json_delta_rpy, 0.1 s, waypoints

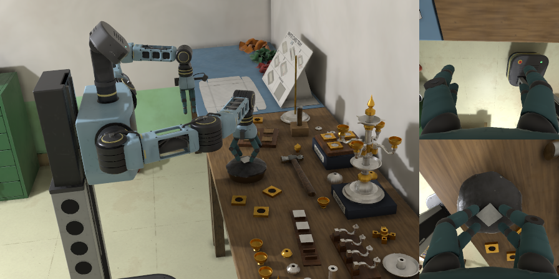R 501 89 82, 0 0 -100, 93 -38 0, 32, tips 18 -24 131, 19 24 131, -19 24 131, -19 -24 131. L 331 479 145, 0 0 -100, 0 -100 0, 112, tips 19 66 131, 19 -66 131, -19 -66 131, -19 66 131. Base. Camera 216 -1510 967, 9 89 -45, 99 -13 -6

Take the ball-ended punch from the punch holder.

{"right": {"position": {"x": 4.1, "y": 2.8, "z": 35.3}, "grip": 0.30, "thumb": {"thumb_x": 0.0, "thumb_y": -0.3, "thumb_z": -0.2}, "index": {"index_x": 0.0, "index_y": 0.3, "index_z": -0.1}, "middle": {"middle_x": 0.0, "middle_y": 0.4, "middle_z": -0.1}, "ring": {"ring_x": 0.0, "ring_y": -0.3, "ring_z": -0.1}}, "left": {"position": {"x": 0.0, "y": -0.3, "z": 0.4}, "rotation": {"roll": 0.1, "pitch": -0.1, "yaw": 0.0}}}
